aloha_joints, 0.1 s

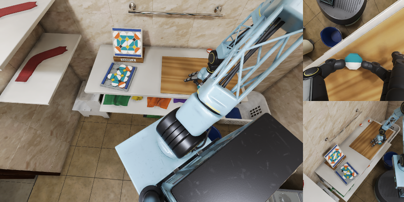R joints 86 37 25 131 -42 20 -42, 274 -427 42, 3 1 -100, 96 27 3, 41, tips 0 -33 158, 30 113 166, 0 31 161, -30 114 166. Torso joints 541. Camera -6 167 854, 40 -26 -88, -55 -84 0
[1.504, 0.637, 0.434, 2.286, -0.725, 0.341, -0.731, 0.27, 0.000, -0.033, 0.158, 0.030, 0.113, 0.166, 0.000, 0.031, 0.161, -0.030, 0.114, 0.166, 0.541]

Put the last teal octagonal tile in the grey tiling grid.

[1.453, 0.602, 0.508, 2.316, -0.731, 0.374, -0.782, 0.17, 0.000, -0.031, 0.157, 0.030, 0.116, 0.164, 0.000, 0.028, 0.160, -0.030, 0.118, 0.163, 0.541]
